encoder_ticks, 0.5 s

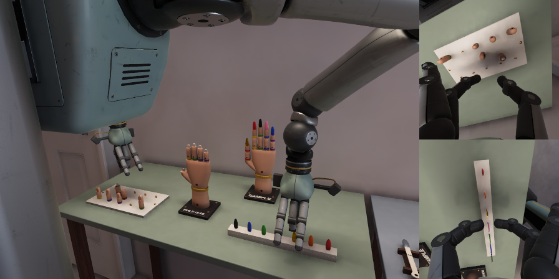R joints 84 59 -124 114 -58 -14 -38, 360 -320 68, -9 0 -100, -100 1 9, 16, tips 0 -18 129, 23 103 129, 0 16 131, -23 103 129. L joints 94 55 -124 114 -61 -9 30, 426 298 129, -1 -1 -100, 44 90 -1, 30, tips 0 24 145, 23 -95 135, 0 -23 146, -23 -101 130. Torso joints 844. Base. Camera -251 -394 473, 86 43 -27, 43 -90 -5
3000,2721,641,3347,1391,1885,1611,16,0,-18,129,23,103,129,0,16,131,-23,103,129,3121,2676,643,3349,1351,1943,2389,30,0,24,145,23,-95,135,0,-23,146,-23,-101,130,844,0,0,2048

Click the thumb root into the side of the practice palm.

2999,2720,641,3345,1392,1885,1610,15,0,-17,129,23,103,129,0,16,131,-23,103,129,3044,2726,651,3288,1402,1912,2355,30,0,24,145,23,-100,131,0,-24,146,-23,-102,130,845,0,0,2048
